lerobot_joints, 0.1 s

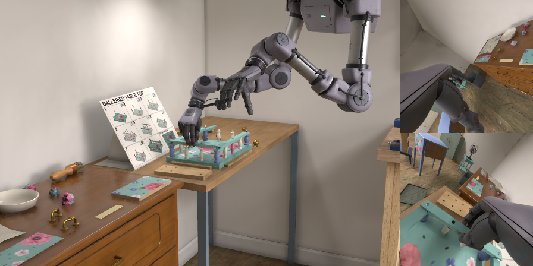R joints 11 3 81 34 -71 -56, 495 -198 93, -1 3 -100, 62 78 2, 14, tips 15 31 124, 22 60 125, 5 60 125, -12 41 58, -27 37 54. L joints 0 8 130 155 87 -164, 465 288 316, 12 34 -93, -88 -40 -26, 96, tips 15 12 123, 26 -105 124, 5 -106 125, -16 -106 122, -40 -102 103. Torso joints 667. Base. Camera 910 1766 604, -21 -95 -23, -98 22 -1
{"right_j1.pos": 10.8, "right_j2.pos": 2.6, "right_j3.pos": 81.3, "right_j4.pos": 34.4, "right_j5.pos": -70.6, "right_j6.pos": -56.2, "right_grip.pos": 15, "right_thumb_x.pos": 14.8, "right_thumb_y.pos": 31.0, "right_thumb_z.pos": 124.2, "right_index_x.pos": 21.6, "right_index_y.pos": 60.0, "right_index_z.pos": 125.3, "right_middle_x.pos": 5.0, "right_middle_y.pos": 60.0, "right_middle_z.pos": 124.8, "right_ring_x.pos": -11.5, "right_ring_y.pos": 40.8, "right_ring_z.pos": 57.9, "right_little_x.pos": -26.9, "right_little_y.pos": 36.6, "right_little_z.pos": 54.3, "left_j1.pos": 0.0, "left_j2.pos": 8.0, "left_j3.pos": 130.0, "left_j4.pos": 154.9, "left_j5.pos": 86.8, "left_j6.pos": -164.1, "left_grip.pos": 100, "left_thumb_x.pos": 15.0, "left_thumb_y.pos": 12.0, "left_thumb_z.pos": 123.1, "left_index_x.pos": 25.9, "left_index_y.pos": -105.4, "left_index_z.pos": 124.4, "left_middle_x.pos": 5.0, "left_middle_y.pos": -106.2, "left_middle_z.pos": 125.3, "left_ring_x.pos": -16.1, "left_ring_y.pos": -106.3, "left_ring_z.pos": 121.7, "left_little_x.pos": -39.7, "left_little_y.pos": -102.0, "left_little_z.pos": 103.2, "t1.pos": 667.2, "forward.pos": 0.0, "left.pos": 0.0, "turn_left.pos": 0.0}

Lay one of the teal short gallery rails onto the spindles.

{"right_j1.pos": 10.9, "right_j2.pos": 2.5, "right_j3.pos": 80.1, "right_j4.pos": 34.5, "right_j5.pos": -69.6, "right_j6.pos": -56.8, "right_grip.pos": 0, "right_thumb_x.pos": 18.8, "right_thumb_y.pos": 60.6, "right_thumb_z.pos": 111.9, "right_index_x.pos": 20.6, "right_index_y.pos": 42.3, "right_index_z.pos": 118.4, "right_middle_x.pos": 5.0, "right_middle_y.pos": 47.0, "right_middle_z.pos": 118.3, "right_ring_x.pos": -11.4, "right_ring_y.pos": 40.9, "right_ring_z.pos": 57.8, "right_little_x.pos": -27.1, "right_little_y.pos": 36.5, "right_little_z.pos": 54.4, "left_j1.pos": 0.0, "left_j2.pos": 8.0, "left_j3.pos": 130.0, "left_j4.pos": 154.9, "left_j5.pos": 86.8, "left_j6.pos": -164.1, "left_grip.pos": 100, "left_thumb_x.pos": 15.0, "left_thumb_y.pos": 12.0, "left_thumb_z.pos": 123.1, "left_index_x.pos": 25.9, "left_index_y.pos": -105.4, "left_index_z.pos": 124.4, "left_middle_x.pos": 5.0, "left_middle_y.pos": -106.2, "left_middle_z.pos": 125.3, "left_ring_x.pos": -16.1, "left_ring_y.pos": -106.3, "left_ring_z.pos": 121.7, "left_little_x.pos": -39.7, "left_little_y.pos": -102.0, "left_little_z.pos": 103.2, "t1.pos": 667.2, "forward.pos": 0.1, "left.pos": -0.2, "turn_left.pos": 0.0}
